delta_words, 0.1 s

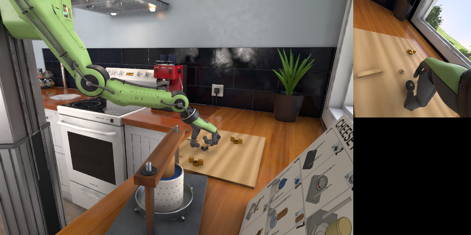R 114 349 748, 3 100 1, 99 -3 17, 25, tips 17 19 107, 16 75 108, 6 44 74, -10 40 66. Base. Camera 373, 0 29 96, 100 -1 0

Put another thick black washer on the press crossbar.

R right 1 down 13 near 1 tipaway 0t500500500i500500500m500500499r500500500 B500500500
